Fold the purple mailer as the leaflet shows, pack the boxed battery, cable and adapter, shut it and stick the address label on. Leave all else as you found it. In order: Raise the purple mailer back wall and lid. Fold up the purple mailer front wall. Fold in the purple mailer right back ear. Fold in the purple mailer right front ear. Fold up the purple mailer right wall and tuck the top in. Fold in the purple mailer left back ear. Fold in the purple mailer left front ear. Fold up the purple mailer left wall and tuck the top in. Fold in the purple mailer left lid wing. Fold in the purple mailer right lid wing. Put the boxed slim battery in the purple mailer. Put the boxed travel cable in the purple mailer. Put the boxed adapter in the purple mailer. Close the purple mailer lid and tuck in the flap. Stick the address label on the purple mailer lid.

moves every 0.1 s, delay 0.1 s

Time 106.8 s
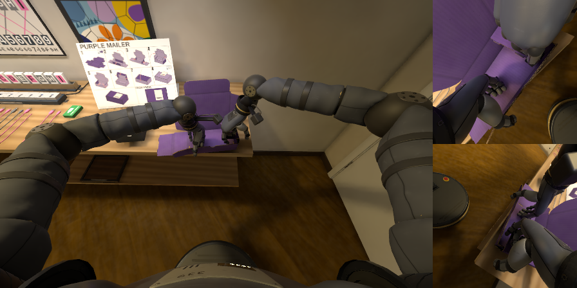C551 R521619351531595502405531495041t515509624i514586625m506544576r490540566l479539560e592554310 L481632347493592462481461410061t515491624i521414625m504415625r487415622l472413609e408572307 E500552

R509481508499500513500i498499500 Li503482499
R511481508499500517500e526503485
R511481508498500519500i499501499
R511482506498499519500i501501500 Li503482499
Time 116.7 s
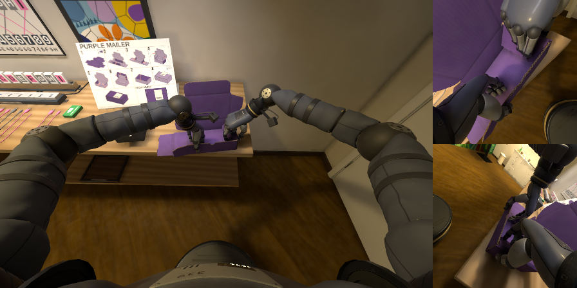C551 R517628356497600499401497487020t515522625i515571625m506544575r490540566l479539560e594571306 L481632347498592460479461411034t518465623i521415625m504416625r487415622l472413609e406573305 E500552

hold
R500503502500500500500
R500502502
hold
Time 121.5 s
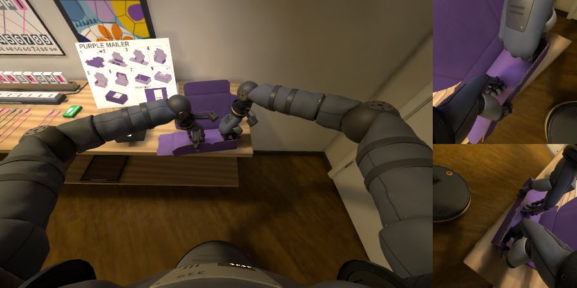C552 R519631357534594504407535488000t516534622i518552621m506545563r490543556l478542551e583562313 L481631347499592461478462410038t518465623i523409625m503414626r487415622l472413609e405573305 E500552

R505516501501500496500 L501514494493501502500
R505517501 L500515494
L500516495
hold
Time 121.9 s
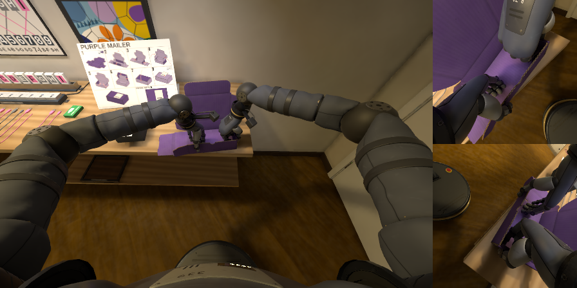C551 R519632358536593506408536488000t515533622i518551620m506545563r490543556l478542551e583562314 L481631347498591460478460411039t518464623i522405625m503414626r487415622l472413609e406573306 E500552

hold
hold
R501503504499500500500 L501503504499500500500
hold
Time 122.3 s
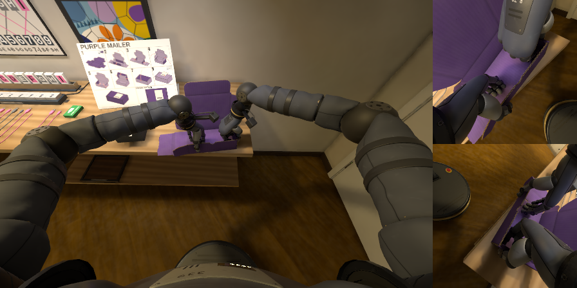C551 R519632358536593506408536488000t515533622i518551620m506545563r490543556l478542551e583562314 L481631347499592460479461410039t518464623i522405625m503414626r487415622l472413609e406573306 E500552

hold
hold
hold
R503511499500500497500 L499509496496501501500
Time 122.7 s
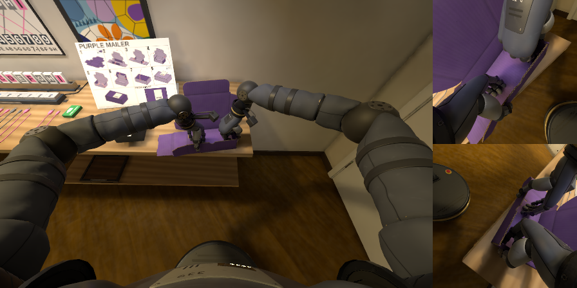C552 R518631357535594505407535488000t515534622i518552621m506545563r490543556l478542551e583562312 L481631347499592461479462410040t518464623i523403625m503414626r487415622l472413609e406573305 E500552

R506516498500500496500 L499514493494502502500
R506517498 L499515493494502502500
R506517498 L499516495494501502500
hold
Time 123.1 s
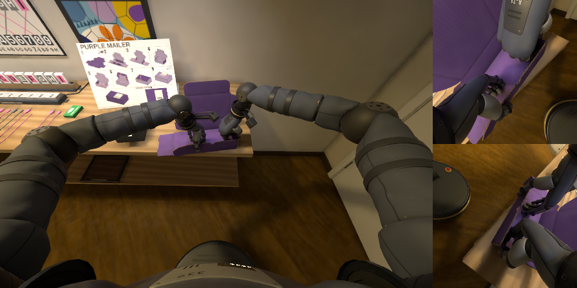C551 R519632358536593507408537488000t515533622i518552620m506545563r490543556l478542551e583562313 L481631347498592460478461411042t518464623i523400624m503414626r487415622l472413609e406573306 E500552

hold
R506516498t503525490i503483491
R505515498t501509497i501494497
R505513499498500498500t500499500i500501500
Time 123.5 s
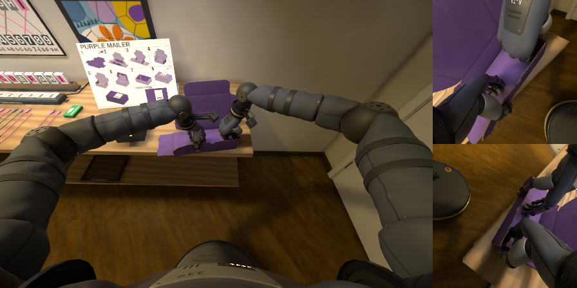C551 R519632358536593507408536488000t515533622i518552620m506545563r490543556l478542551e583562313 L481631347499592461478462410041t518464623i523401624m503414626r487415622l472413609e406573305 E500552

R504510499t501498500i500502501
R504505500499500499500t501497500i500503501 L499515495
R502500501499500500500t501496500i500503501
R501498502t500492501i499512503m500499505r500500503l501498503
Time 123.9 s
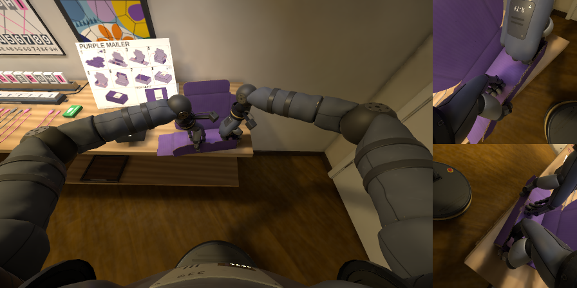C552 R519633356537593505408537487005t515530622i517556621m506545563r490543556l478542551e583563312 L481631347499592461478462410041t518464623i523402624m503414626r487415622l472413609e406573305 E500552

R500497502500500501500t500493502i498517504m500499504r500499504l500499503
R500497502i497519504m500498508r500498507l500499504
R500497502i498515502m500500506r500499504l500499502
R499498501499500501500i498509501m500500506r500501504l501498504
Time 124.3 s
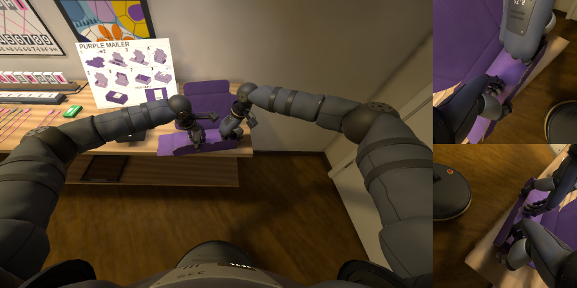C552 R519632356536593505408536487020t515523624i515572625m506543568r490541560l478541554e584562312 L481631347499592461478462410041t518464623i522402624m503414626r487415622l472413609e406573305 E500552

Rr500500502
Ri500501500m500500502r500500502l501499503
R500501502i500498500
Ri501496500r500499501l500500502
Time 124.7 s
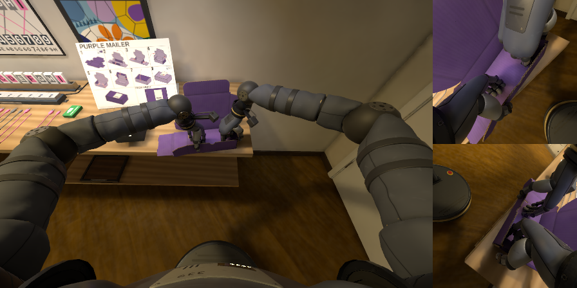C552 R519630356535594505407535487024t515523624i514581626m506543574r490541565l479539559e584562312 L481631347499592461478462410041t518464623i522402624m503414626r487415622l472413609e406573305 E500552

Ri501495499r500499501
R500502502i501494499
Ri501494499r500500501
Ri500494500
hold
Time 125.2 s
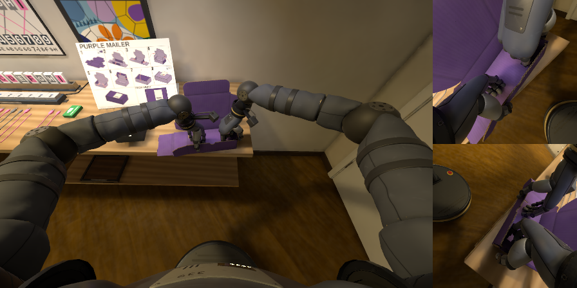C552 R519631356535594505407535487022t515523624i515576625m506543574r490540566l478539560e584562312 L481631347499592461478462410041t518464623i522402624m503414626r487415622l472413609e406573305 E500552

Ri500495500
Ri501495499
hold
hold
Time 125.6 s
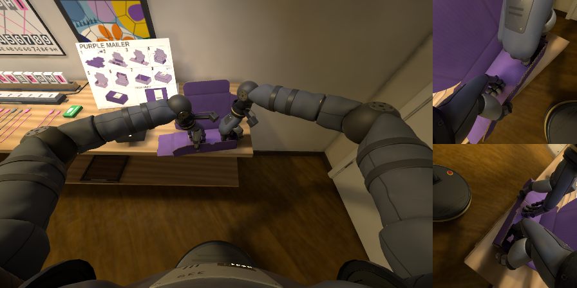C552 R519631356535594505407535487021t515523624i515574625m506543574r490540566l478539560e584562312 L481631347499592461478462410041t518464623i522402624m503414626r487415622l472413609e406573305 E500552

Rt500499500i500498500
Rt500503500i500500501
Ri500501500
R501502503t500504500
R501503503500500499500t500503500
Rt500503500
R500502503t500503500i500501500
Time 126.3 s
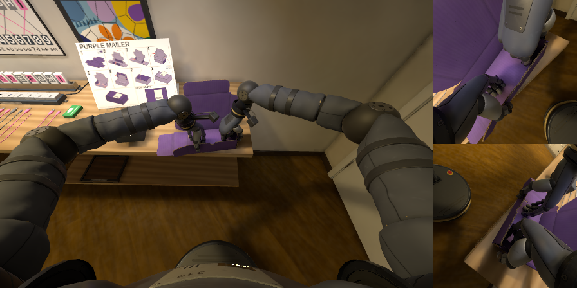C552 R519631357535593505407536487018t515526624i515574625m506543574r490540566l478539560e583562312 L481631347499592461478462410041t518464623i522402624m503414626r487415622l472413609e405573305 E500552

Rt500503500
R501503503t500503500
R501503503500500499500t500503500i500501500
hold
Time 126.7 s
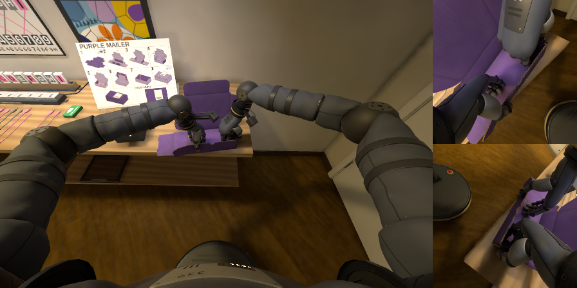C552 R519631357536593505408536487015t515530624i515575625m506543574r490540566l478539560e583562312 L481631347499592461478462410041t518464623i522402624m503414626r487415622l472413609e406573305 E500552

R500502503t500502500
Rt500502500i500501500
R501503503t500500501
R501503503500500499500t501512496i501485498m500500499r500500499l501500499
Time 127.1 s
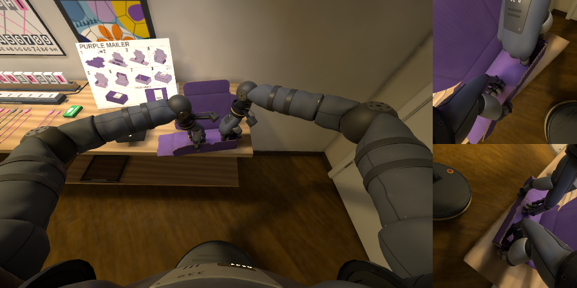C552 R519631357536593505408537487013t515532624i515577625m506543574r490540566l478539560e583562313 L481631347499592461478462410041t518464623i522402624m503414626r487415622l472413609e405573305 E500552

R500503503t503527488i503469491m500500497r500500497l501500497
R500504503t503527487i503470491
R499505502t503528487i503479493m500500497r500500497l501500497
R499506502t503529486m500500497r500500497l501500497
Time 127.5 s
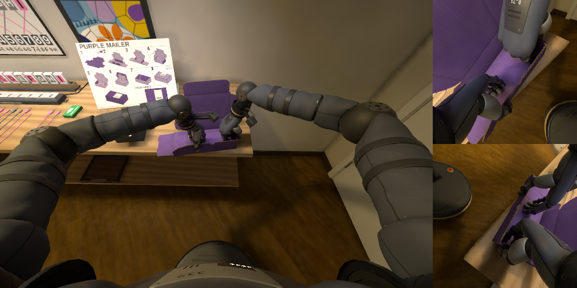C552 R519632358537593506408538487000t516538622i516560622m507543571r490541564l479539557e582563313 L481631347499592461478462410041t518464623i522402624m503414626r487415622l472413609e405573305 E500552

R499507502t503531485i503483494m500500497
R499508502t503532484i503482493m500500497r500500497l500500498
Rt503533483i503482492m500500497r500500497l500501498
Rt504534482i504482492m500500497
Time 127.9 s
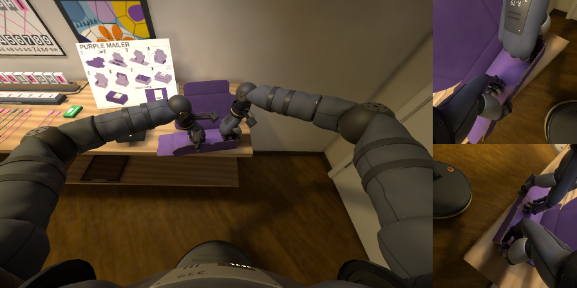C551 R519632358537593506408538487000t516538622i516558622m507544568r490542562l479539555e582563313 L481631347499592461478462410041t518464623i522401624m503414626r487415622l472413609e405573305 E500552

Rt504535481i504481491m500500497r500501497l500501498
Rt504536480i502480490m500500497
Rt502534482i496479489m500500497r500501497l500501499
Rt501531484i492482491l500501499
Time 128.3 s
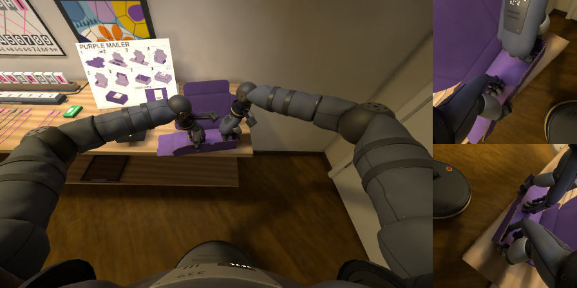C552 R519632359537593506408537488000t519538623i528558623m507544565r490543558l479540552e582563313 L481631347499592461478462410041t518464623i522402624m503414626r487415622l472413609e405573305 E500552

R499508500t502529486i494484493m500500498
Rt504527488i498487495l500501499
Rt505526488i500489496r500500499
R498508503t505525489i500490497
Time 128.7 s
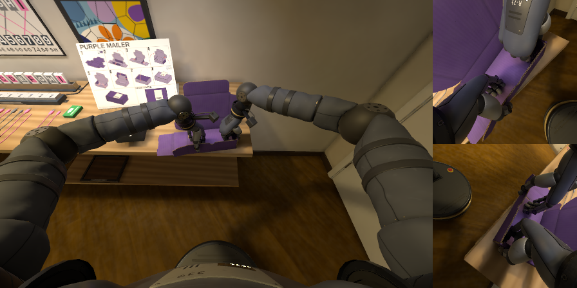C551 R519633358537593505408537487000t515538623i517558622m506546564r490543556l478542551e582563313 L481631347499592461478462410041t518464623i522401624m503414626r487415622l472413609e405573305 E500552

Rt506524489i501491497
Rt505524490
R498509502
Rt505523490i501492497
Ri500493498
R499508502
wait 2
Rt504522491i500495498
Rt504519492i500497499
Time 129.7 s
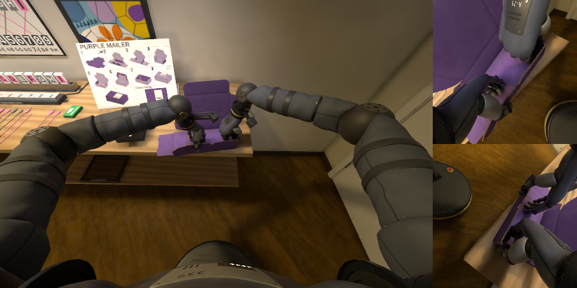C551 R519633358537593506408537487000t516538623i517558622m506546563r490543556l478542551e582563313 L481631347499592461478462410041t518464623i522401624m503414626r487415622l472413609e405573305 E500552

Rt504517493i500499500
R498508502t504516494i500501501
Rt504515495
R498508502i499501501
Rt502514495
hold
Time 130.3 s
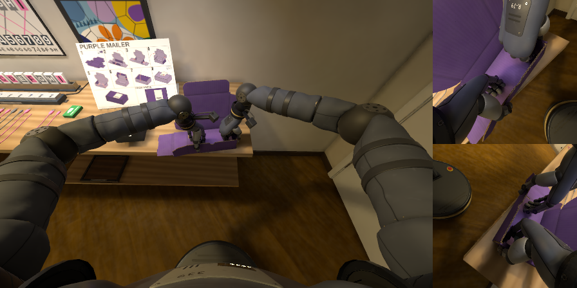C551 R519633359537593506408538488000t518538623i516561624m507546562r490543556l478542551e582563313 L481631347499592461478462410041t518464623i522401624m503414626r487415622l472413609e405573305 E500552

hold
R500502503t501513496
hold
Rt501515494
Rt501515494
R500502502500500500500t501514495
Rt500512496
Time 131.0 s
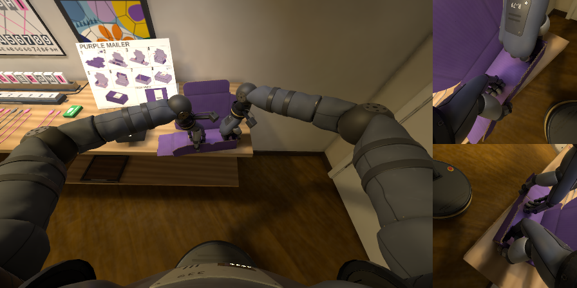C551 R520633358537593506408538487000t518539623i516562624m507546562r490543556l478542551e582563313 L481631347499592461478462410041t518464623i522401624m503414626r487415622l472413609e405573305 E500552

Rt500513495i501498499
Rt500514495
R500501502500500500500
hold
Rt500513495i500497499
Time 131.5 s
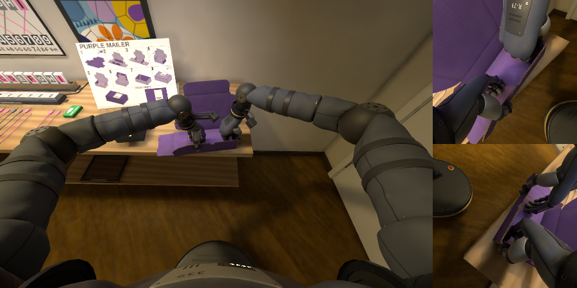C552 R520633358538592507409539487000t518539623i516562623m506546563r490543556l478542551e582563313 L481631347499592461478462410041t518464623i522402624m503414626r487415622l472413609e405573305 E500552

Rt499512495
R500502502t499510496m500499500
R499504501499501501500t500504499i500499500
R497506501t500499500i500501500m500500501
R498505501499500501500m500500501
R499503501499500501500t500502499
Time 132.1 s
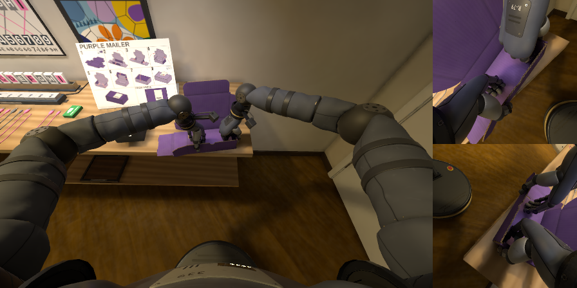C552 R519634358537593506408538487004t517536624i516563623m506546563r490543556l478542551e582564313 L481631347499592461478462410041t518464623i522402624m503414626r487415622l472413609e405573305 E500552

R499500502
R499498502499500501500
R500494502499500504500t498500500i499503501m500497511r500497510l501497509
R500490503499500507500t498504499i500499500m500497509r500497508l501498507
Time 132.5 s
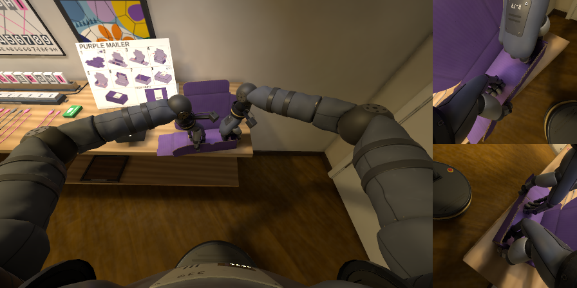C552 R519633358536593505408536487004t517536624i516564624m506546564r490543556l478542551e582564312 L481631347499592461478462410041t518464623i522402624m503414626r487415622l472413609e405573305 E500552

R501489503499500510500t499508498i501493499m500499503r500499503l500499503
R502491503498500513500i501491498m500500497r500500497l501500498
R503493503497500515500l501501498
R502495502497500517500t501506498i500497499m500500497r500500497l501501498
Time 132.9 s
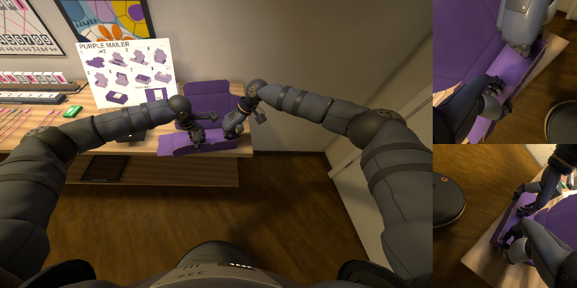C552 R519629358520598503403520486002t516537624i516563624m507544569r490540561l479539555e587565310 L481631347499592461478462410041t518464623i522402624m503414626r487415622l472413609e405573305 E500552

R502497502498500515500t501504499i500500501m500500497l500500498
R502498502498500510500t501503500i500502501m500501498r500501498l500501498
R500499502499500505500t501502500m500501500r500501500
R500501502499500502500t500501500i500501500m500500502r500501501l500500501
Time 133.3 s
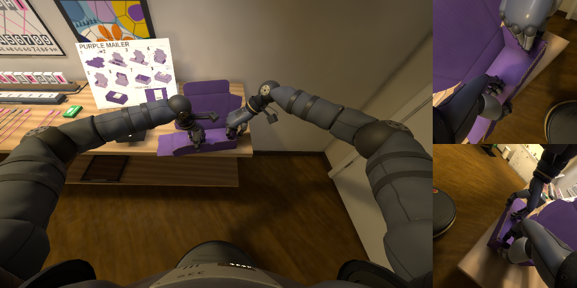C552 R519627359501600500401501486004t516535625i516565625m507544566r490541559l479541553e593570306 L481631347499592461478462410041t518464623i522402624m503414626r487415622l472413609e405573305 E500552

Rm500500503r500500503l500499502
Rm500499503l500499503
Rt500501499i499500500m500500503r500499503
Rt500502499i500498500m500500503l500500502
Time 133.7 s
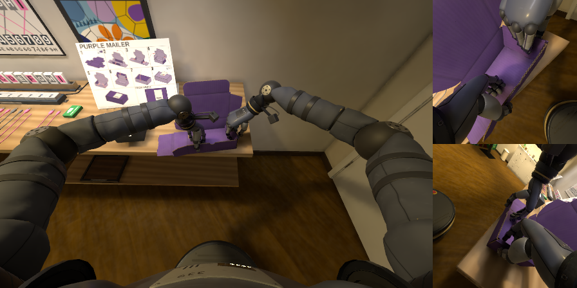C552 R519627359500600500401500486006t516534625i516567625m507543569r491541561l479540555e593571306 L481631347499592461478462410041t518464623i522402624m503414626r487415622l472413609e405573305 E500552

R500502501500500501500t500507498i500494499m500500501
R500502502500500502500t501512497i501488497m500500498r499501498l500500499
R501503502499500503500t502515495i502487496m500500497r499500497l501501498
R501502502499500504500t502514495i502487496m500500497r500500497
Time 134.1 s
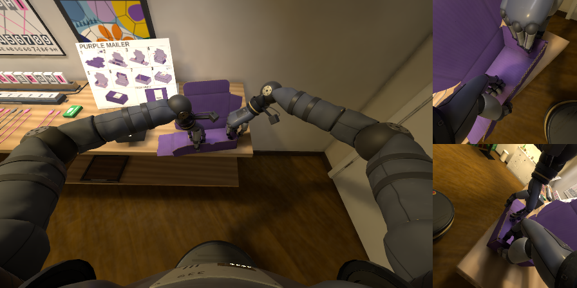C552 R520627359497600500401497486000t516537624i516562624m507543569r490541561l478540556e594572306 L481631347499592461478462410041t518464623i522402624m503414626r487415622l472413609e405573305 E500552

R501502501499500505500t501513496m500500497r500501497l501501498
R500502501499500506500m500500497r500501497l500500498
R500502501499500506500m500500497l500500498
R500503501499500505500m500501498r500501498l500500498e503503497
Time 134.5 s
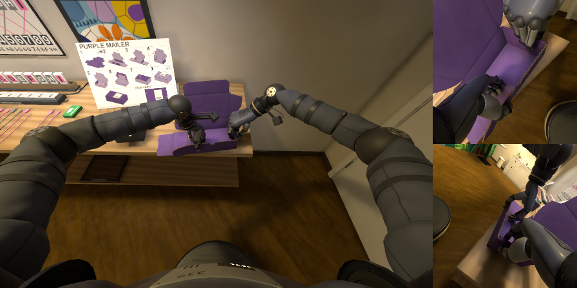C552 R520627359490600499401490486000t516539624i516561624m507544565r490541558l479541553e595573304 L481631347499592461478462410041t518464623i522402624m503414626r487415622l472413609e405573305 E500552

R500504501499500505500m500501498l500501498
R500505501499500504500
R499507501499500503500
R499509501
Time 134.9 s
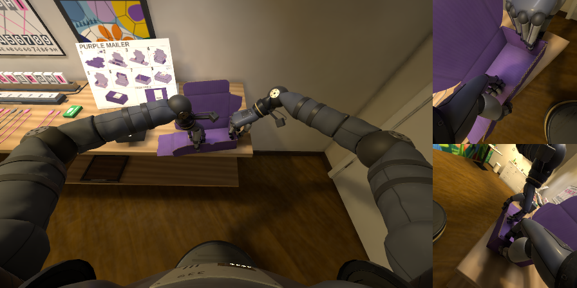C552 R520628359484599499402484486000t516540623i516561624m507544563r490542557l478542551e596575303 L481631347499592461478462410041t518464623i522402624m503414626r487415622l472413609e405573305 E500552

R499511501
R498513501
R498513501
R498513501
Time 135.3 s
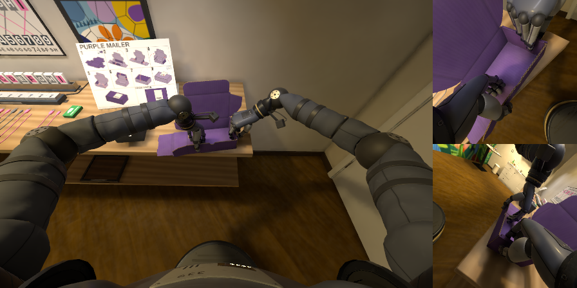C551 R520629359482598499403482486000t516540623i516560624m507544563r490542557l478542551e595576303 L481631347498592461478462410041t518464623i522401624m503414626r487415622l472413609e405573305 E500552

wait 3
Rt502509497r499501499
hold
hold
R498513500
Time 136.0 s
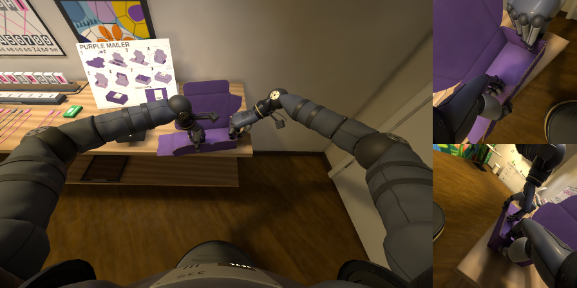C551 R520629359482598499403482486000t517540623i516560624m507545563r489543556l478542551e595576303 L481631347499592461478462410041t518464623i522401624m503414626r487415622l472413609e405573305 E500552

R498514500499500498500
R499516500499500496500t500511496i501493498
R499518501499500495500
R499519501499499495500
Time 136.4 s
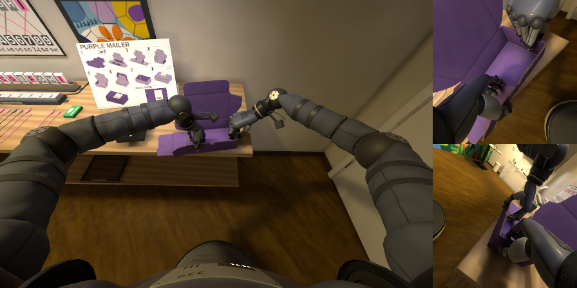C551 R520630360485599499402485487000t516540623i516559623m507545562r489543556l478542551e595576304 L481631347498592461478462410041t518464623i522400624m503414626r487415622l472413609e405573305 E500552

R499520500499499496500
R499520500498500497500
hold
hold
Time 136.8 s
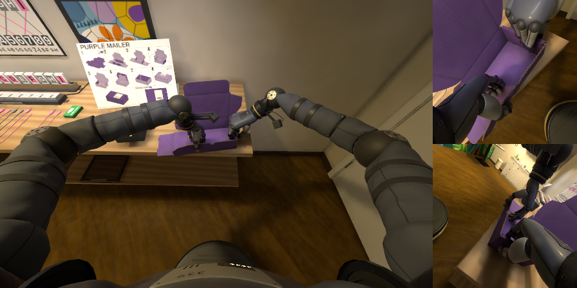C551 R520630360488599500402488486000t516540623i516559623m507545561r489543556l478542551e595575305 L481631347498592461478462410042t518464623i522400624m503414626r487415622l472413609e405573306 E500552

hold
hold
R500520501 L498513497t497529502i499517502m501500499r500498500l500498500
L498511497t497535502i498513502m501494499r500492500l500493498
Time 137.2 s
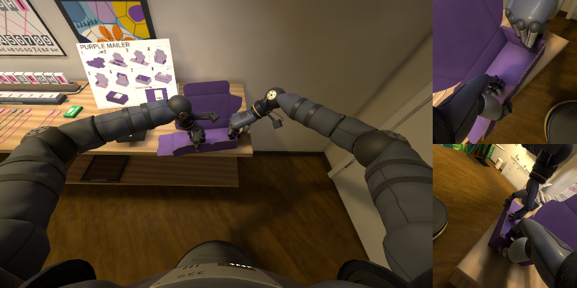C551 R520630360488599500402488486000t516540623i516559623m507545561r489543556l478542551e595575305 L481631347498592461478462410042t518464623i522400624m503414626r487415622l472413609e405573306 E500552

R500521500 L499507497i498515502
R500522500 L498501498i499511501
R500523500498500498500 L498493500i500502500
L499485502i500495500m500498501
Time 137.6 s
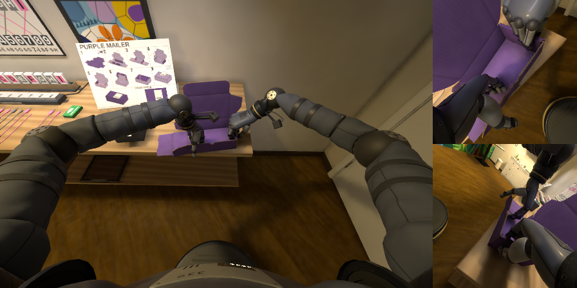C551 R520630360488599500402488486000t516539623i516559623m507545561r489543556l478542551e595575304 L481630345497590457478458412071t515498625i520415626m504408625r487407622l472406607e406573306 E500552

R501521500 L500475504i500493500m500499500
R501519501 L500469504499501500500
R501517501498500499500 L498469501502503500500m500501500
R500514501 L494474498504505499500
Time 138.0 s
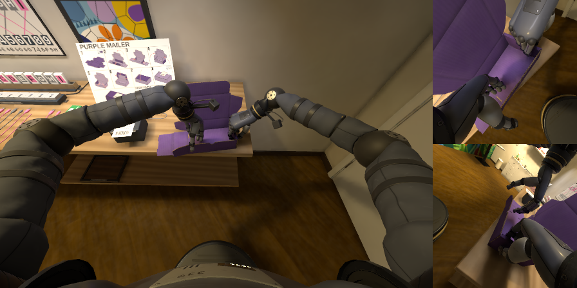C551 R520630359488599500402489486000t516539623i516559623m507545561r489543556l478542551e595575304 L481618345496590457477457413076t515498625i520408626m504407625r487407622l472406607e405569307 E500552

R500512501499501499500 L489483495508508499500
R500510501 L485491491512511498500
R500508502 L483494489513513498500
R500506502499500500500 L483496489513513498500e472496479
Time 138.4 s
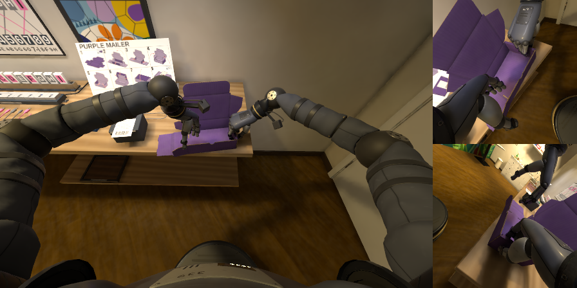C552 R520630359488599501402489486000t516539623i516559623m507545562r489543556l478542551e595575303 L475611341493596472464471411075t515499625i521408626m504408626r487407622l472406607e398565302 E500552

R500505502 L487498491510510498500
R500504501 L491498494507507498500
L496500497
L499501500501501500500
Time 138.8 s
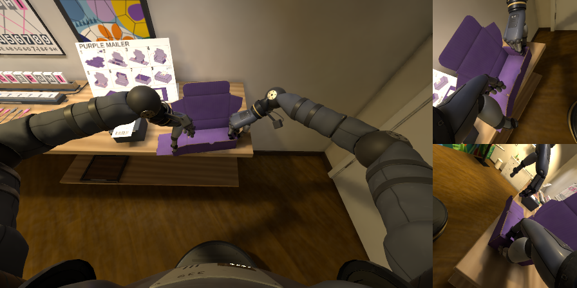C552 R520630359488599500402488486000t516540623i516560624m507545562r489543556l478542551e595575303 L471609338493599486452485414075t515499625i521408626m504408626r487407622l472406607e388564294 E500552

L500501501
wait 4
L500502501
R501504500
hold
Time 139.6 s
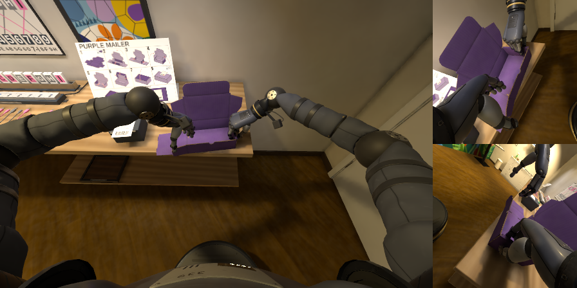C552 R520630359488599500402488486000t516540623i516560624m507545562r489543556l478542551e595575303 L470610338493599487452485414075t515499625i521408626m504408626r487407622l472406607e387564293 E500552

hold
R502504498500501500500t501518493i503484494 L495500500501501500500
R503504495500502500500t503527487i505475489 L489500500502502499500
R505504492500503499500i505474488e511497494 L483500500503503498500
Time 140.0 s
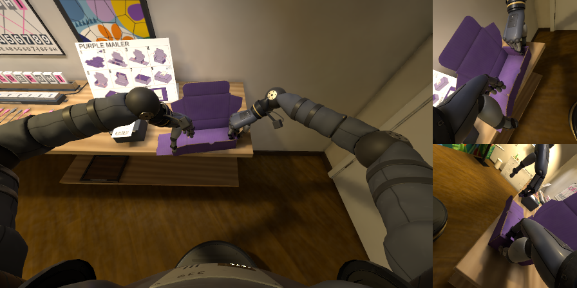C552 R520630359488599501402488487000t516540623i516560624m507545563r489543556l478542551e596575302 L470610338493599487451485414075t515499625i521408626m504408626r487407622l472406607e386564292 E500552

R507504489500504499500t503528486i505474487 L478500499503504497500
R509504488499504499500 L476500499504504497500
R508504488499504500500 L475500499504504497500
R508504488500504500500i505473487 L475500499504505497500
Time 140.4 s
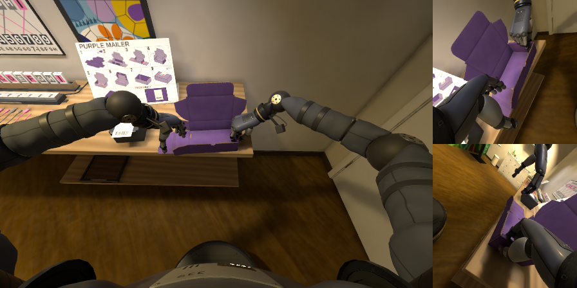C552 R522630355488599501401489492000t516541623i516559624m507545563r489543556l478542551e601574300 L461610338496600492446491416075t515499625i521408626m504408626r487407622l472406607e379564283 E500552

R508504488500504500500 L476501499504505497500
R508504488499504500500 L476500499504505497500
R508504488499504499500 L476500499504504497500
R509504488499504499500 L475500500504504498500
